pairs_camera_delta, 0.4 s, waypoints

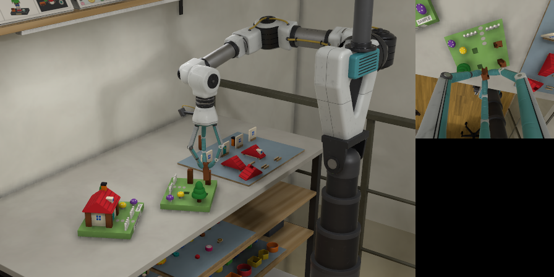R -7 83 2159, 1 93 37, 80 -23 55, 17, tips 0 -15 199, 14 7 199, -12 7 199. Base. Camera 1001, 0 -93 -37

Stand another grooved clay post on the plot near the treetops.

position x=-6 y=+41 z=-4 rotation rx=-0.2 ry=-0.8 rz=+0.5 grip=-15 thumb thumb_x=+0 thumb_y=+4 thumb_z=-1 index index_x=-6 index_y=-2 index_z=-2 middle middle_x=+5 middle_y=-4 middle_z=-2 | base forward=+0 left=+0 turn_left=+0.0
